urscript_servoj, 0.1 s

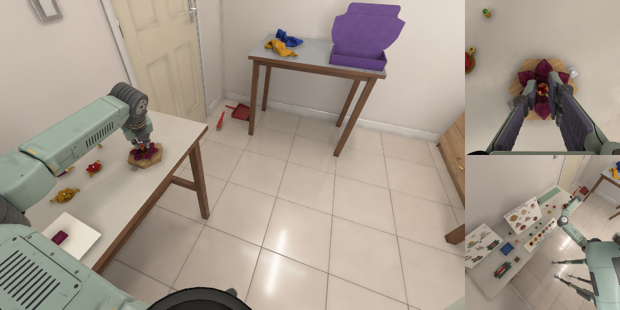R joints -48 97 91 92 106 76 -61, 879 51 69, 42 11 -90, 26 -97 0, 18. Torso joints 615. Base. Camera 231 -32 567, 66 -28 -70, -39 -92 0
servoj([-0.8463, 1.6851, 1.5859, 1.6007, 1.8462, 1.3227, -1.0698])
rq_move(217)
set_torso([0.615])
set_base([0.000, 0.000, 0.0000])

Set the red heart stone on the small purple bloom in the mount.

rq_move(185)
set_base([0.000, 0.000, 0.0002])
